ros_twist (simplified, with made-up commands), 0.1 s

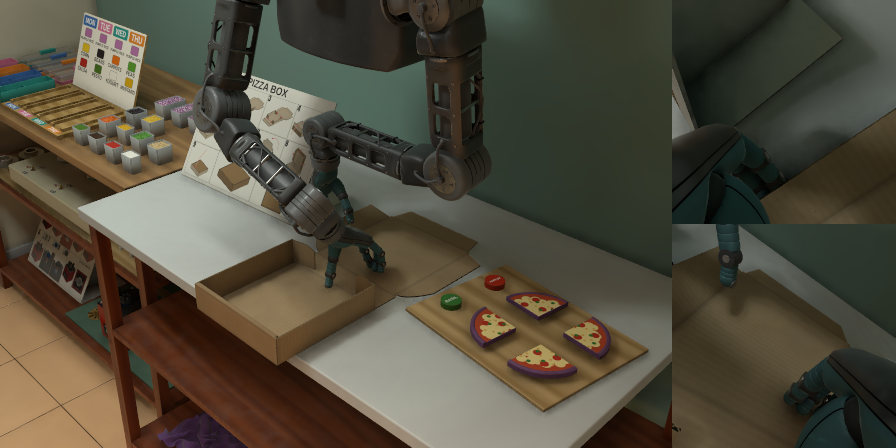R 94 89 876, -2 2 -100, -99 14 3, 96, tips 16 -10 124, 21 104 125, 5 103 126, -13 105 121. L -19 -51 899, 0 60 -80, 2 80 60, 50, tips 15 -15 124, 21 -79 125, 5 -80 125, -12 -81 121. Base. Camera 1133 1084 1793, -62 -62 -49, -71 71 0

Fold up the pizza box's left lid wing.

right_twist: {linear: {x: 0.000, y: 0.000, z: 0.000}, angular: {x: 0.00, y: 0.00, z: 0.00}}
right_gripper: {position: 0.096}
right_thumb: {thumb_x: 0.000, thumb_y: 0.000, thumb_z: 0.000}
right_index: {index_x: 0.000, index_y: 0.000, index_z: 0.000}
right_middle: {middle_x: 0.000, middle_y: 0.000, middle_z: 0.000}
right_ring: {ring_x: 0.000, ring_y: 0.000, ring_z: 0.000}
left_twist: {linear: {x: -0.003, y: 0.035, z: 0.008}, angular: {x: -0.66, y: 0.02, z: -0.01}}
left_gripper: {position: 0.046}
left_thumb: {thumb_x: 0.000, thumb_y: 0.000, thumb_z: 0.000}
left_index: {index_x: 0.001, index_y: 0.010, index_z: -0.004}
left_middle: {middle_x: 0.000, middle_y: 0.000, middle_z: 0.000}
left_ring: {ring_x: 0.000, ring_y: 0.000, ring_z: 0.000}
cmd_vel: {linear: {x: 0.000, y: 0.000}, angular: {z: 0.00}}
